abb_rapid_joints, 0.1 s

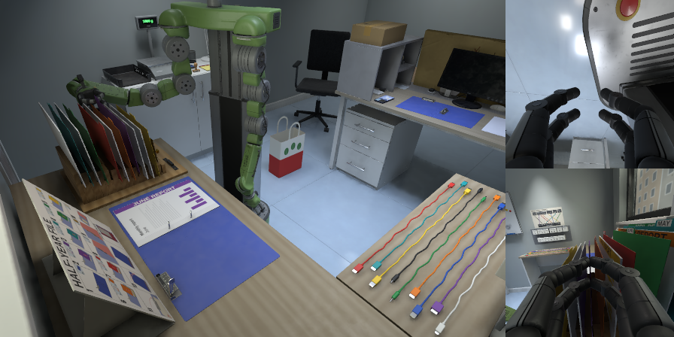R joints 39 -6 69 47 149 -137 77, 515 -243 1106, 34 94 0, 94 -34 -8, 0, tips 18 -5 145, 18 5 145, -18 6 145, -18 -5 145. L joints 2 -24 11 43 156 58 -115, 42 225 405, -33 11 -94, -26 -97 -2, 29, tips 18 23 146, 18 -22 147, -18 -22 147, -18 22 147. Torso joints 662. Base. Camera 1228 860 1576, -73 -41 -55, -49 87 1
T_ROB_R: MoveAbsJ [38.9,-6.4,69.2,47.2,148.6,-137.4,77.5], vmax, fine, tool0;
T_ROB_R: g_MoveTo 0.0;
T_ROB_R: Set_thumb [18.3,-5.0,145.3];
T_ROB_R: Set_index [18.4,5.5,145.3];
T_ROB_R: Set_middle [-18.4,5.7,145.4];
T_ROB_R: Set_ring [-18.4,-4.7,145.1];
T_ROB_L: MoveAbsJ [1.8,-24.3,10.9,42.8,155.8,57.5,-114.8], vmax, fine, tool0;
T_ROB_L: g_MoveTo 29.2;
T_ROB_L: Set_thumb [18.4,22.8,146.4];
T_ROB_L: Set_index [18.4,-22.4,146.7];
T_ROB_L: Set_middle [-18.4,-22.4,146.7];
T_ROB_L: Set_ring [-18.4,22.4,146.7];
Set_torso [662.5];
Set_base [0.0,0.0,0.0];

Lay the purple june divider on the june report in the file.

T_ROB_R: MoveAbsJ [38.7,-4.3,72.0,48.1,148.9,-133.7,81.4], vmax, fine, tool0;
T_ROB_R: Set_thumb [18.3,19.6,129.6];
T_ROB_R: Set_index [18.4,-29.4,120.4];
T_ROB_R: Set_middle [-18.4,-30.0,119.9];
T_ROB_R: Set_ring [-18.4,30.0,119.6];
T_ROB_L: MoveAbsJ [1.9,-24.3,10.9,42.8,155.8,57.5,-114.9], vmax, fine, tool0;
T_ROB_L: g_MoveTo 29.4;
T_ROB_L: Set_thumb [18.4,22.5,147.0];
T_ROB_L: Set_index [18.4,-23.3,147.1];
T_ROB_L: Set_middle [-18.4,-23.3,147.1];
T_ROB_L: Set_ring [-18.4,23.3,147.1];
